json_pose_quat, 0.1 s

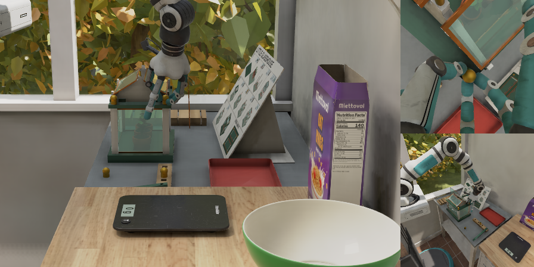R 581 32 178, -16 34 -93, 99 1 -17, 13, tips 0 -15 145, 97 -32 141, 10 13 146, -7 10 145, -98 -32 141. Base. Camera 809 -1714 594, -7 96 -28, 100 8 1
{"arm": {"position": [0.581, 0.032, 0.178], "rotation": [0.182, -0.702, -0.686, -0.060], "gripper": 0.013, "thumb": [0.000, -0.015, 0.145], "index": [0.097, -0.032, 0.141], "middle": [0.010, 0.013, 0.146], "ring": [-0.007, 0.010, 0.145], "little": [-0.098, -0.032, 0.141]}, "base": [0.000, 0.000, 0.000]}

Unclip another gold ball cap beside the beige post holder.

{"arm": {"position": [0.581, 0.031, 0.178], "rotation": [0.226, -0.697, -0.678, -0.058], "gripper": 0.000, "thumb": [0.000, 0.003, 0.135], "index": [0.092, -0.030, 0.144], "middle": [0.000, -0.002, 0.135], "ring": [0.000, 0.000, 0.138], "little": [-0.094, -0.031, 0.143]}}
